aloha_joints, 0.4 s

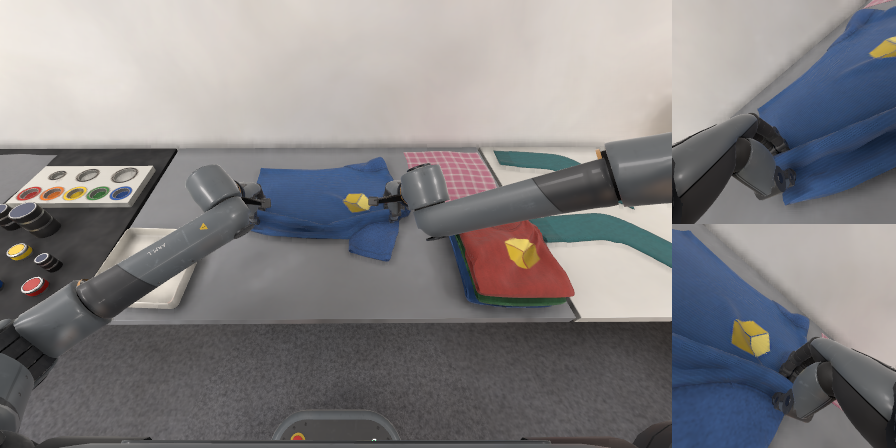R joints 94 61 -121 112 36 -44 104, 599 -145 797, 1 -1 -100, 100 1 1, 15, tips 17 33 123, 25 64 124, 6 66 124, -14 64 121. L joints 25 51 -39 112 26 -70 53, 593 205 796, 1 0 -100, -100 0 -1, 16, tips 17 -33 122, 25 -64 123, 6 -65 124, -14 -65 121. Torso joints 570. Base. Head 0 50. Camera 125 0 1320, 64 0 -76, 0 -100 0
[0.437, 0.890, -0.681, 1.955, 0.458, -1.221, 0.923, 0.16, 0.017, -0.033, 0.122, 0.025, -0.064, 0.123, 0.006, -0.065, 0.124, -0.014, -0.065, 0.121, 1.640, 1.058, -2.115, 1.962, 0.621, -0.764, 1.817, 0.15, 0.017, 0.033, 0.123, 0.025, 0.064, 0.124, 0.006, 0.066, 0.124, -0.014, 0.064, 0.121, 0.570, 0.000, 0.000, 0.000, 0.001, 0.873]

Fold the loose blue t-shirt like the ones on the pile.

[0.439, 0.886, -0.686, 1.943, 0.464, -1.218, 0.919, 0.35, 0.016, -0.021, 0.124, 0.025, -0.071, 0.125, 0.006, -0.071, 0.125, -0.015, -0.069, 0.121, 1.636, 1.051, -2.118, 1.953, 0.631, -0.759, 1.811, 0.35, 0.017, 0.021, 0.124, 0.025, 0.071, 0.125, 0.006, 0.070, 0.125, -0.015, 0.069, 0.121, 0.569, 0.000, 0.000, 0.000, 0.001, 0.871]
